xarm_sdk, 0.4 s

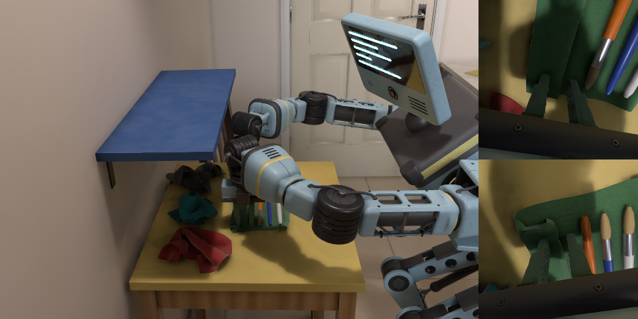R 641 -68 18, 1 1 -100, -100 0 -1, 24. L 643 106 18, 1 1 -100, -100 0 -1, 25. Base. Camera 561 1156 715, 8 -90 -44, -100 -6 -5
right.set_servo_cartesian([641.1, -68.1, 18.1, -179.5, 0.5, -90.2])
right.set_gripper_position(186)
left.set_servo_cartesian([642.7, 105.6, 17.9, -179.6, 0.4, -89.8])
left.set_gripper_position(190)
base.move(0.0, 0.0, 0.0)

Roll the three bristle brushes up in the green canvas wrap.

right.set_servo_cartesian([641.7, -68.0, 14.1, -178.5, 0.5, -90.2])
left.set_servo_cartesian([643.4, 105.5, 13.5, -178.3, 0.4, -89.8])
